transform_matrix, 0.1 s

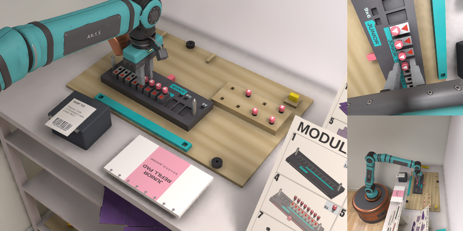R 783 -65 894, 0 0 -100, -99 10 0, 22. Camera -62 -721 1820, 59 39 -71, 55 -84 -1
matrix: -0.100 -0.995 0.002 0.783 -0.995 0.100 0.000 -0.065 0.000 -0.002 -1.000 0.894; gripper: 0.022

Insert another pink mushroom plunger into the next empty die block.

matrix: -0.100 -0.995 0.001 0.784 -0.995 0.100 -0.001 -0.065 0.000 -0.002 -1.000 0.893; gripper: 0.027
